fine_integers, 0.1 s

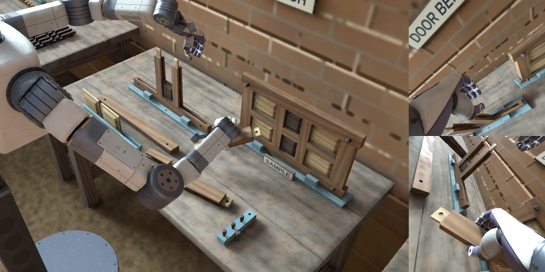R 615 -313 104, 30 4 -95, 57 79 21, 44, tips 15 16 124, 21 75 125, 4 75 125, -12 74 121, -28 90 109. L 669 -93 339, 0 0 -100, -100 0 0, 20, tips 15 -30 124, 21 -64 125, 4 -64 125, -13 -65 122, -28 -66 109. Base. Camera -209 -1052 1098, 52 54 -66, 72 -69 1
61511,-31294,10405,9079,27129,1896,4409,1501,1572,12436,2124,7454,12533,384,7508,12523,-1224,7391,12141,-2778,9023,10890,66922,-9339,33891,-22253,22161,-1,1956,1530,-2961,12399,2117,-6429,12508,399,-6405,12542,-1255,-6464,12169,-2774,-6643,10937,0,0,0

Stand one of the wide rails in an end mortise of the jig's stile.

61533,-29199,11689,7055,26312,1866,2946,1470,3483,12062,2098,6404,12350,398,6944,12399,-1270,7069,12095,-2775,9036,10899,66901,-9333,33905,-22250,22157,-5,1926,1542,-2941,12401,2083,-6501,12508,397,-6398,12545,-1252,-6444,12217,-2767,-6653,10936,-1,0,0
